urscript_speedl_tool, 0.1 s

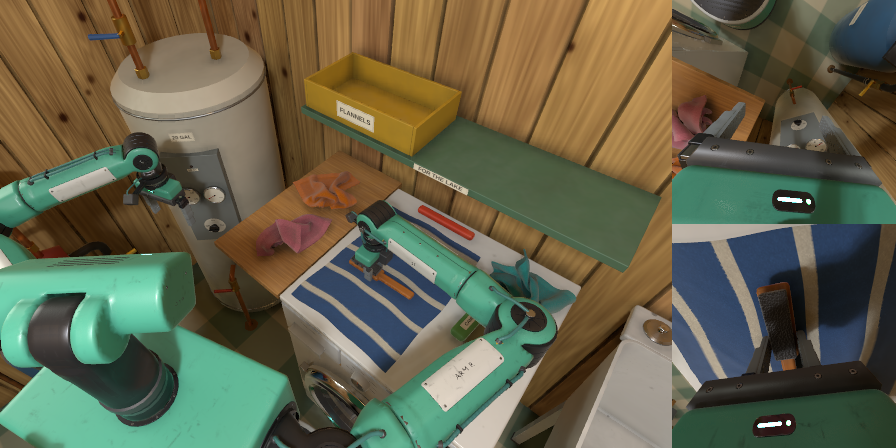R 77 871 597, 1 100 0, 65 -1 76, 37. L -462 746 704, 0 100 0, -91 0 41, 110. Base. Camera 899, -2 75 66, 100 3 0

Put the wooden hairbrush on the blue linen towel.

speedl(in_tool([0.001, 0.000, 0.020, 0.00, 0.00, 0.00]), a=5) # right
rq_move(175) # right
speedl(in_tool([0.000, 0.000, 0.000, 0.00, 0.00, 0.00]), a=5) # left
rq_move(0) # left
set_base([0.000, 0.000, 0.00])
